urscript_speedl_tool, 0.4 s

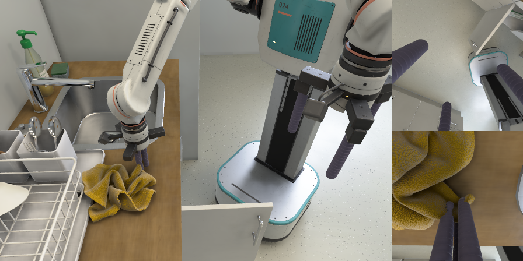R -160 639 545, 0 100 0, -78 0 63, 9. L 235 349 348, 0 100 0, -74 0 67, 116. Camera 1520, 0 67 74, 100 -1 0

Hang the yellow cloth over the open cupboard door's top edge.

speedl(in_tool([-0.006, -0.028, -0.141, 0.01, 0.02, 0.00]), a=5) # right
rq_move(246) # right
speedl(in_tool([0.000, 0.000, 0.000, 0.00, 0.00, 0.00]), a=5) # left
rq_move(0) # left
